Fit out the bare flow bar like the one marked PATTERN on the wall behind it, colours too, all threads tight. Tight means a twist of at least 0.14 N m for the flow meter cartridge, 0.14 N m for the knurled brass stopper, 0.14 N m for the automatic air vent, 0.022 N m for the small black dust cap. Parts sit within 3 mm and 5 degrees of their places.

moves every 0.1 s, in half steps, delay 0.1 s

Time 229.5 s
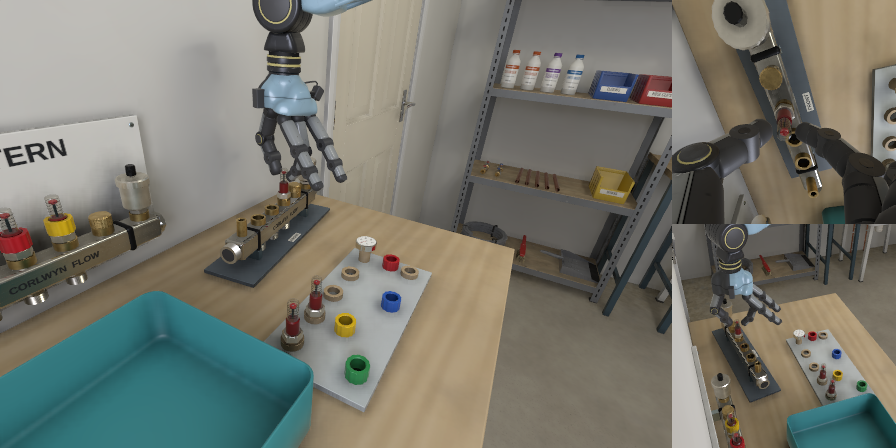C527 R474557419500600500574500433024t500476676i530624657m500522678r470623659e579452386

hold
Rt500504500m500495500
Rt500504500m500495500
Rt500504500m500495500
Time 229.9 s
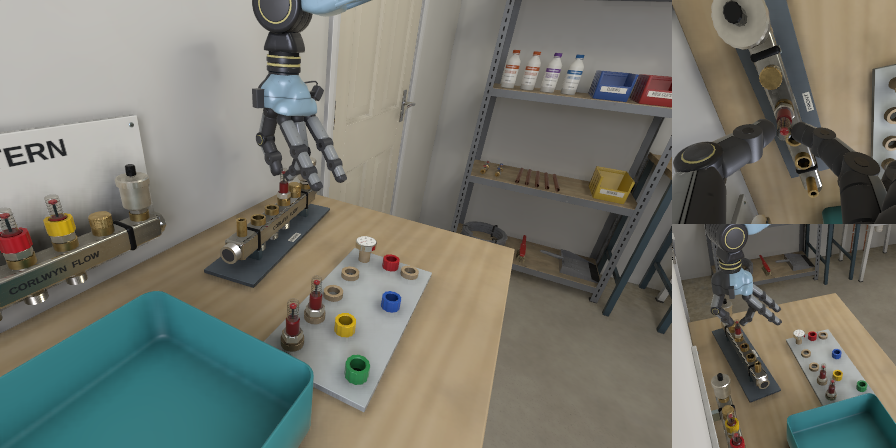C527 R474557418500600500574500433015t500480676i530624657m500517678r470622659e579452386

Rt500504500m500499500
Rt500501500m500496499
Rt500505498i500496504m500489496r500500499
Rt500509496i500493506m500483493r500496503
R500500500500506500500t500510496i500493506m500482492r500493506
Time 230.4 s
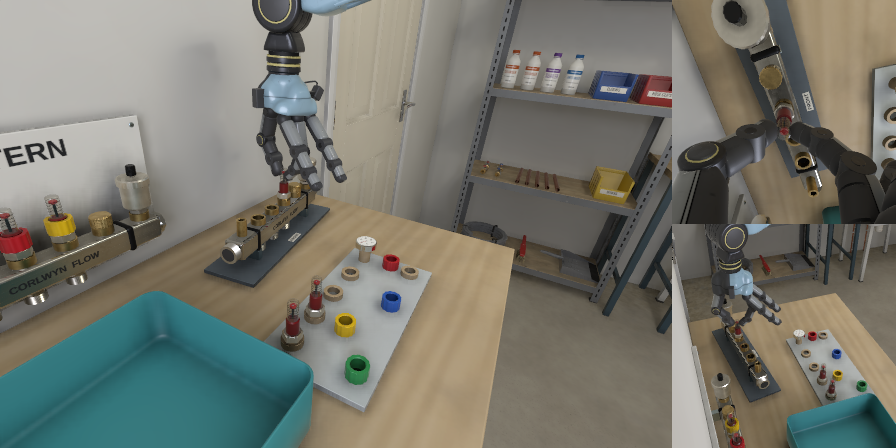C527 R474557418500600500574500433010t500482676i530623658m500515678r470620661e579452386

R500500500500536500500t500511496i500492506m500481492r500493505e485472481
R500500500500568500500i500492506r500495504
R500498500500586500500i500492506r500496503
R500500500500592500500i500492505r500494504
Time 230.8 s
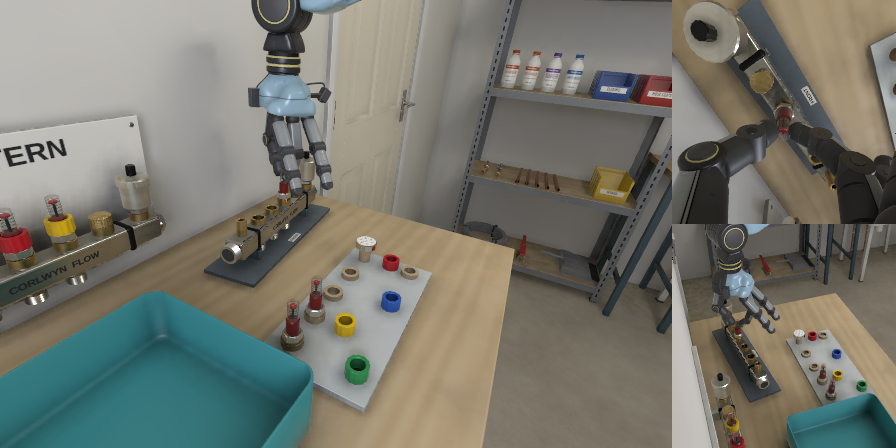C527 R474557418500600500549500413009t500482676i530613666m500514678r470611668e577448383

R500500500501592502500i500492505r500497502
R500500500500592500500i500493505
R500500500500592500500i500492504m500482492r500499501
R500500500500594500500i500495502r500498501
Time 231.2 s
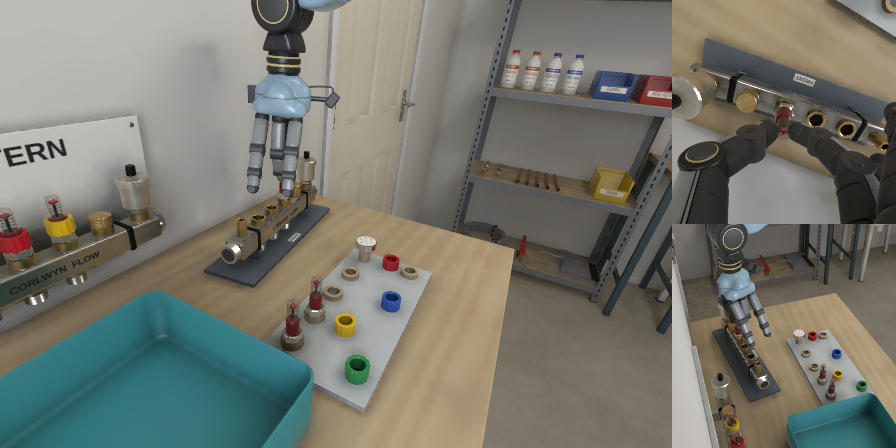C527 R474557418500600500484500401009t500482676i530605672m500514678r470608670e573442379

R502500499500592500500i500500499e483480480
R502500499500592500500i500497501r500499500
R502500499500592500500i500494503r500498501
R502500499500594500500r500497502
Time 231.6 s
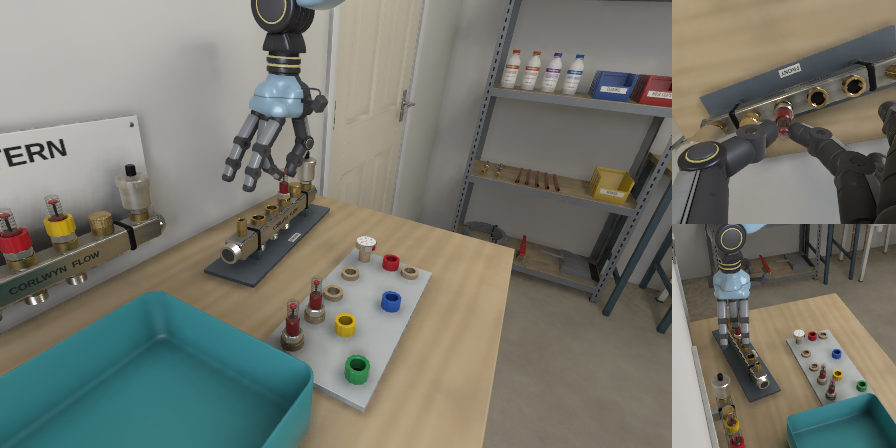C527 R474557419500600500426500433009t500482676i530600674m500514678r470605672e568438374

R500500497500594500500r500495502e481484477
R500500497500596500500
R500500497500596500500
R500500497500596500500r500496502
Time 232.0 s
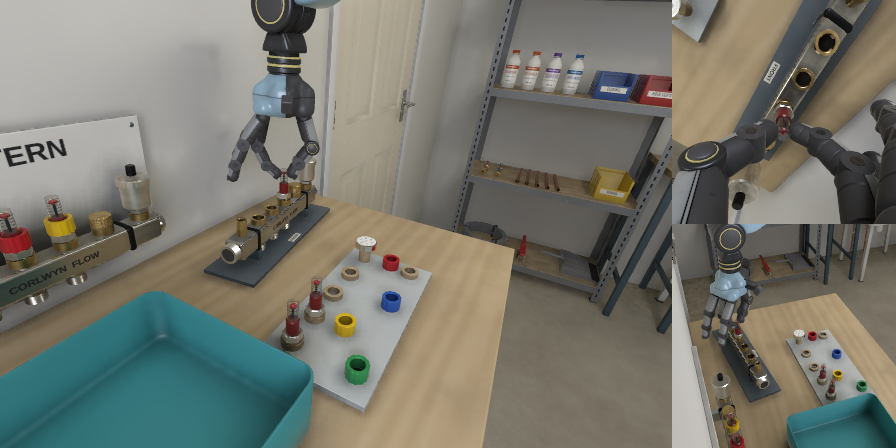C527 R474557419500600500400500496009t500482676i530595676m500514678r470600674e564434369

R500500497500596500500m500483493r500495502
R500500497500596500500
R500500497500596500500e477488475
R500500497500596500500
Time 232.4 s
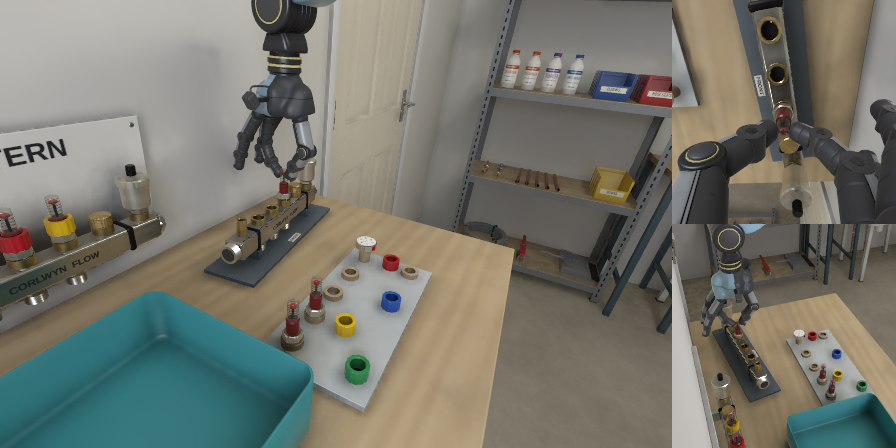C527 R474558419500600500421500561009t500482676i530595676m500514678r470595676e558431363

R500500497500596500500t500510496m500484493
R500498497502570499500t500505498m500493497
R499498498502532499500t500499500m500499500
Rm500501500
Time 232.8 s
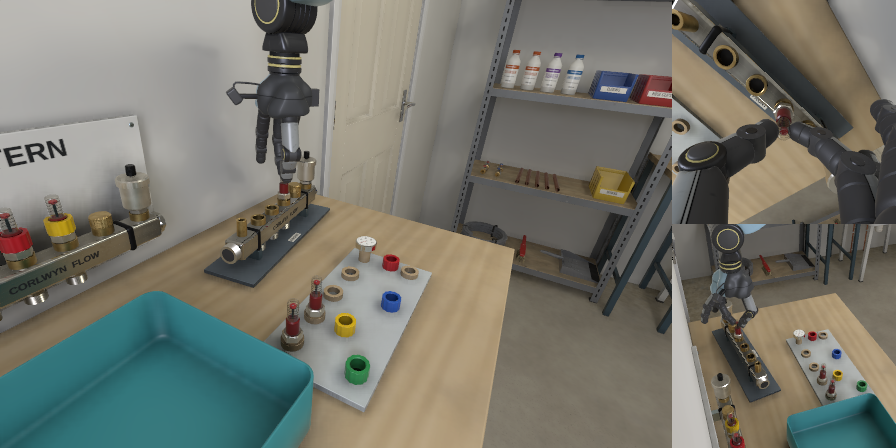C527 R474558418500600500467500594010t500482676i530595676m500515678r470595676e553429358

Rt500499500
Rt500499500
Rt500498500m500501500
Rt500494500i500505497m500506500r500506497
Rt500494500i500517491m500508499r500517491
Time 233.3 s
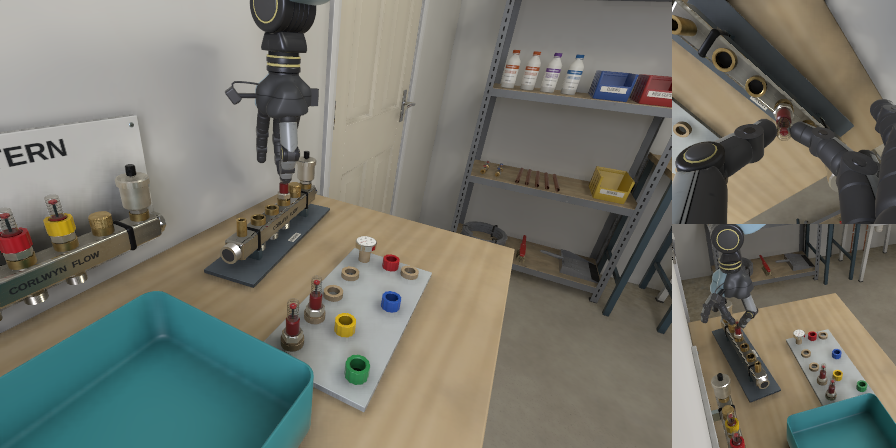C527 R474557418500600500467500594014t500480676i530595676m500517679r470595676e553429358

Rt500496500i500523486m500505499r500520489
Rt500499500r500519488
Ri500512491r500514489
R502500499500498500500i500509493r500510492
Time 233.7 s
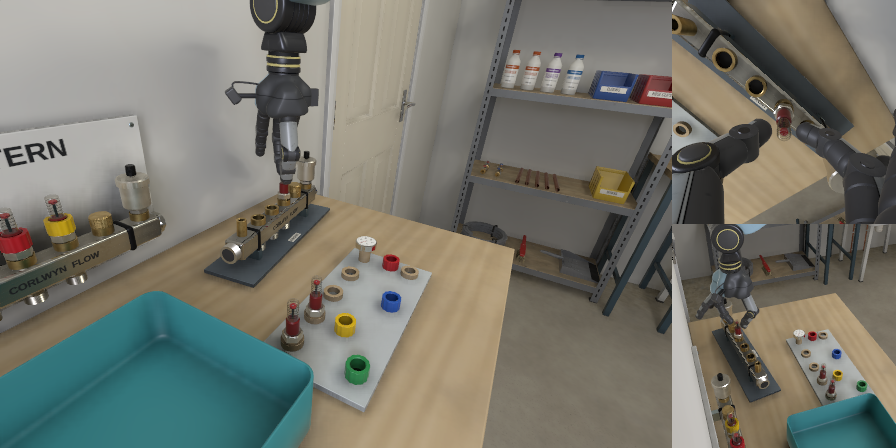C527 R474557418500600500467500594025t500475676i530615665m500523678r470614666e553429358

R502500499500472500500
R500498500500434500500i500504497
R500498500500410500500r500501499e531510531
R500498500500404500500
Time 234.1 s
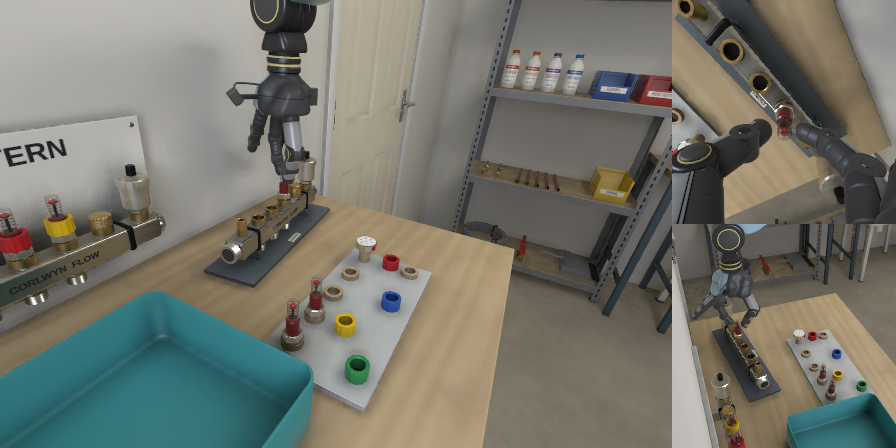C527 R474557418500600500447500585025t500475676i530624658m500523678r470624658e555429359

R500496500499404498500i500502498
R499494498499404498500
R500498500500404500500
R501500502498404501500
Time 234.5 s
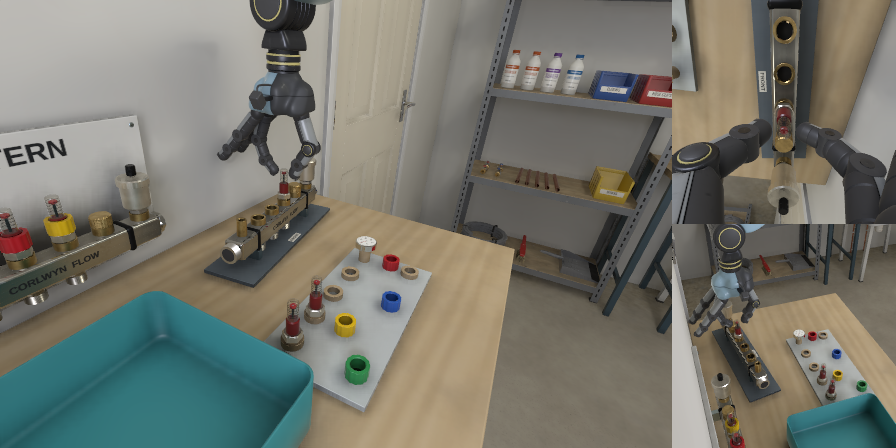C527 R474556418500600500405500531025t500475676i530623659m500523678r470624657e560432365

R500498500499402498500
R500498500500404500500e527518530
R499500498500406500500
R501500502500408500500
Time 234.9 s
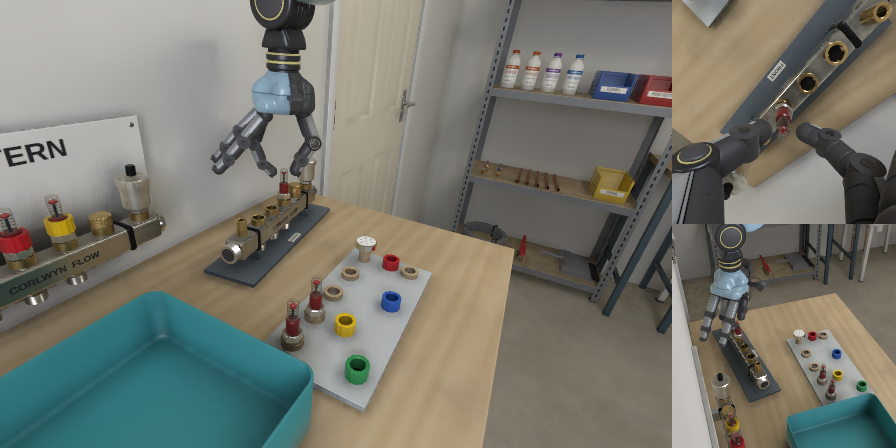C527 R474556418500600500408500461025t500475676i530623659m500523678r470624657e566435371

R498500501500408500500
R499500498499408498500
R500502500499408498500e522526526
R500502500500408500500
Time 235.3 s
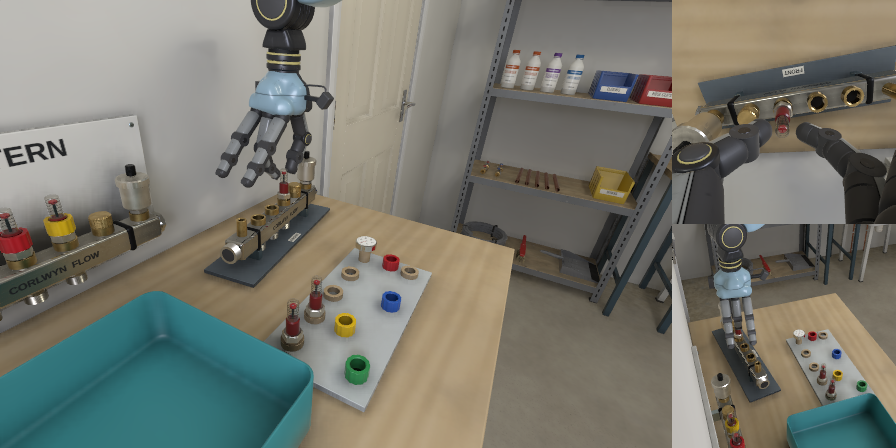C527 R474556418500600500452500412025t500475676i530623659m500523678r470624657e570439376

R501504502500408500500
R502502499500408500500
R500504500500408500500
R499504498500408500500e527544532
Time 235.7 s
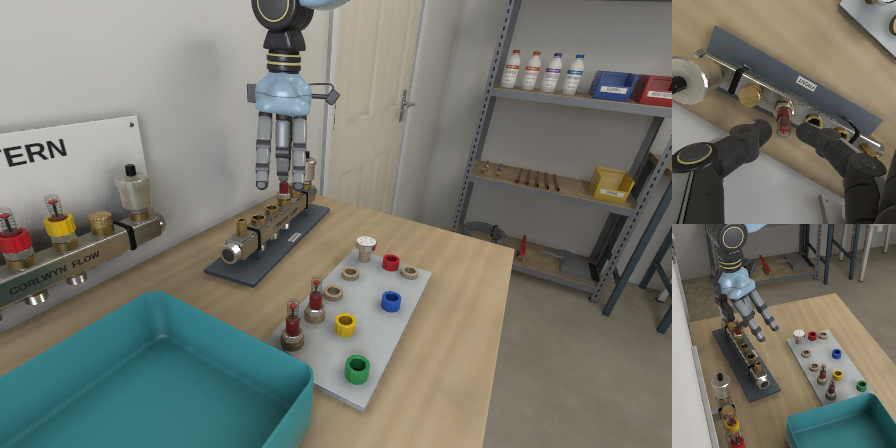C527 R474557418500600500517500401025t500475676i530623659m500523678r470624657e574444380

R499504498500408500500e541574549
R501504502500428500500e538574546
R503502503500464500500
hold
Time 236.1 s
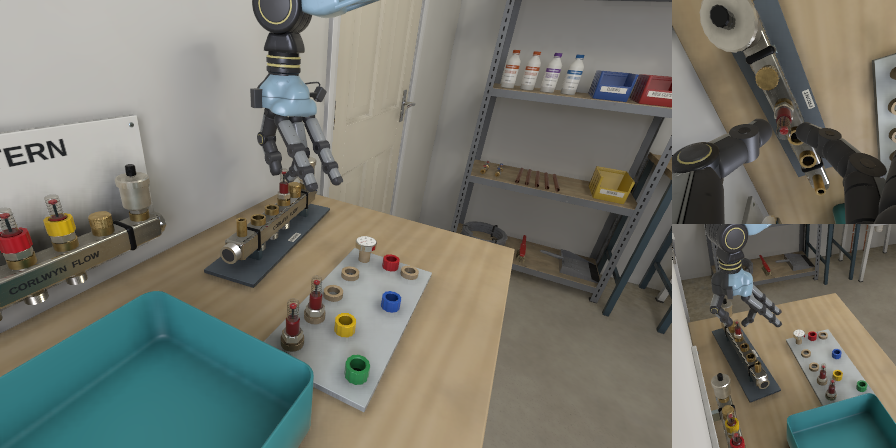C527 R474557419500600500572500430025t500475676i530623659m500523678r470624657e581456388

hold
Rt500504500i500502498m500497500
R500500500t500505500m500496500
Rt500505500m500496500
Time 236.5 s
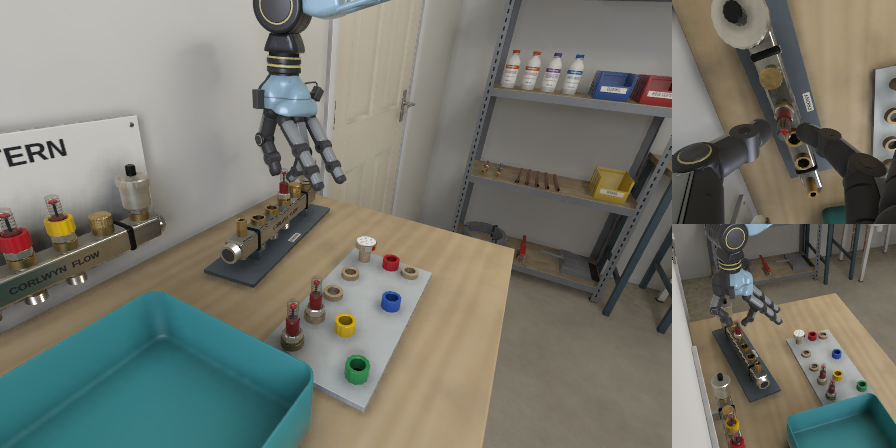C527 R474557419500600500574500433024t500476676i530623659m500523678r470624657e582457389

Rt500505500m500496500
Rt500505500m500496500
Rt500505500m500496500
Rt500500499m500496500
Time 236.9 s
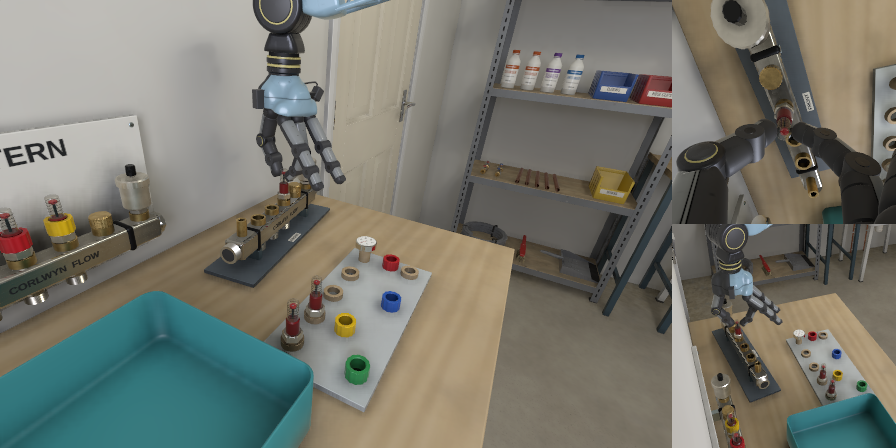C527 R474557419500600500574500433013t500481676i530622659m500518678r470624657e582457389

Rt500503499i500502498m500496499r500499501
Rt500507497i500499501m500490496r500494505
Rt500512495i500495504m500484493r500493506
R500500500500520500500t500512495i500492506m500484493r500492506e491482489
R502500499500556500500t500512495i500491507m500484493r500492506e471442465
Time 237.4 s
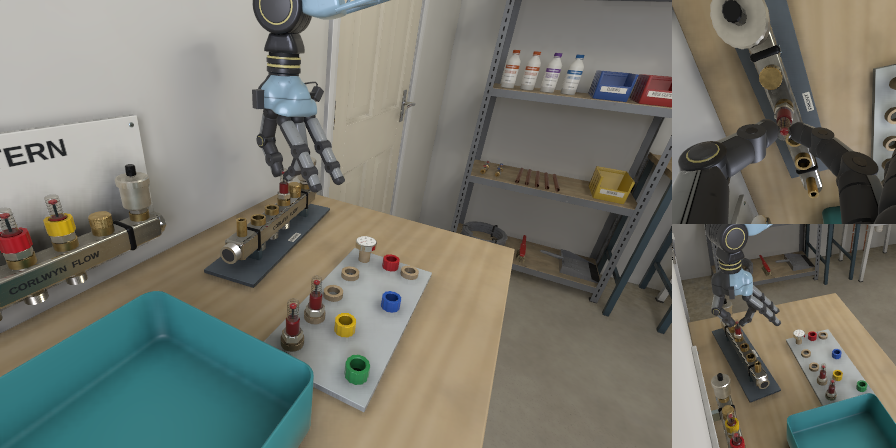C527 R474558418500600500573500432010t500483676i530619662m500516677r470619661e582457389

R502498499500582500500i500492506r500492506e454420447
R500498500500592500500i500492505r500492505
R500498500500594500500r500492505
R502498499500594500500i500495503r500492505
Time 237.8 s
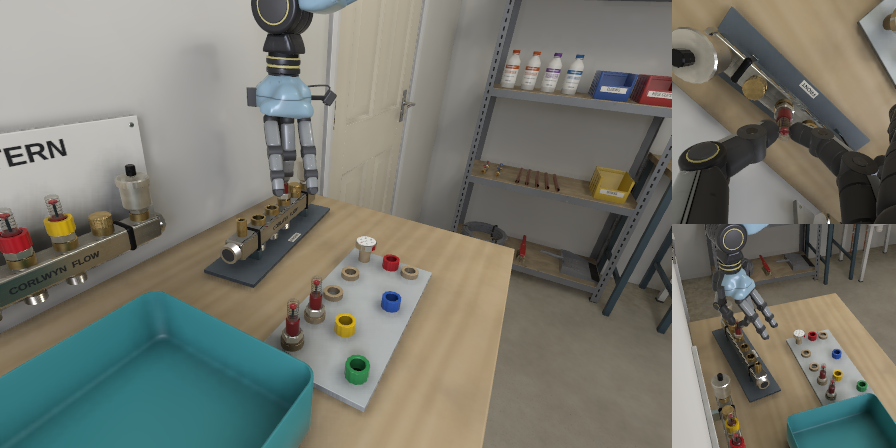C527 R474558419500600500524500403009t500483675i530608670m500515677r470609668e574445381

R502498499500592500500i500493504r500492505
R502498499500592500500i500493504r500492505
R500498497500592500500r500493504
R500498497500594500500
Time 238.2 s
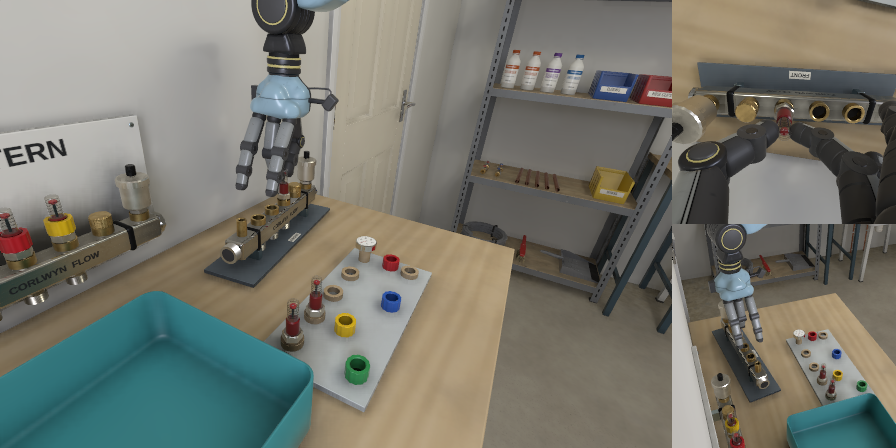C527 R474558419500600500458500409009t500483675i530601674m500515677r470600674e570440376

R500498497500594500500i500497501
R500498497500596500500e480482475
R500498497500596500500
R500498497500596500500i500497501r500499500
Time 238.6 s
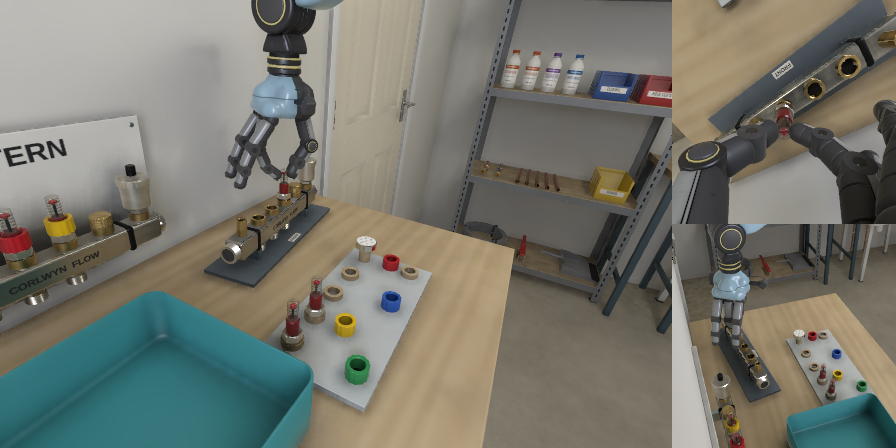C527 R474558419500600500410500457009t500483675i530597675m500515677r470597676e565436371

R500498497500596500500
R500498497500596500500
R500498497500596500500r500498501e477486475
R500498497500598500500
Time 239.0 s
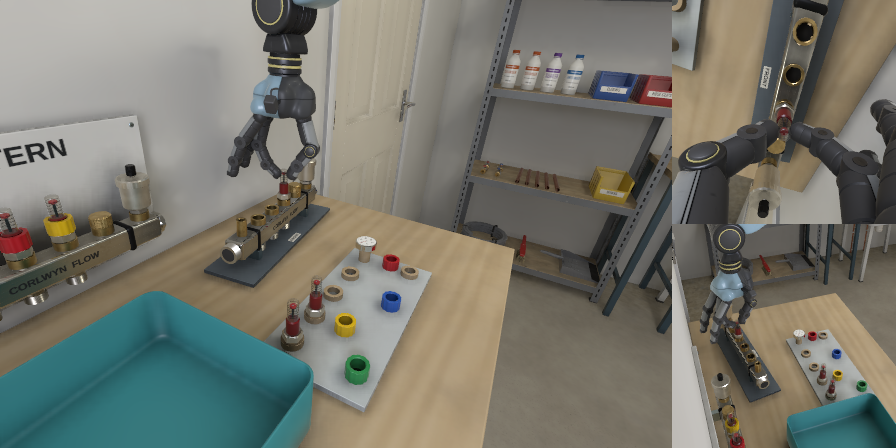C527 R474558419500600500403500525009t500483675i530595676m500515677r470596676e560432365

R500498497500598500500
R499498498502596499500
R499498498502596499500
R499498498500578500500
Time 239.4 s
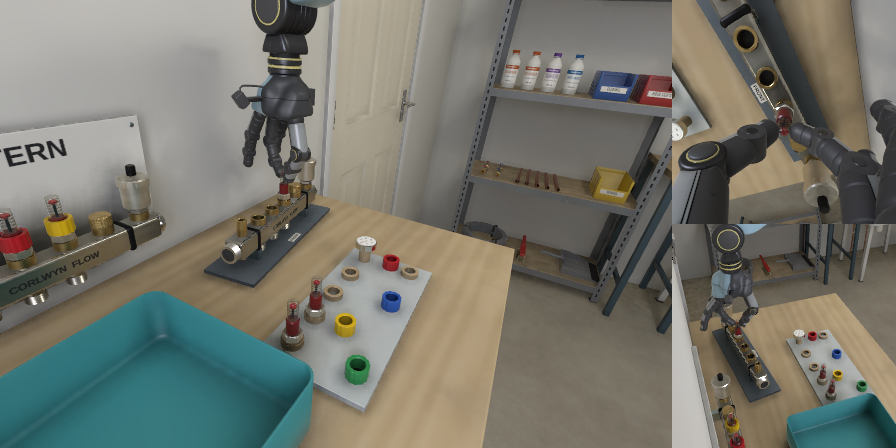C527 R474558418500600500442500582009t500483675i530595676m500515677r470595677e555430360

R499498498501542502500
hold
R499498498500500500500
hold
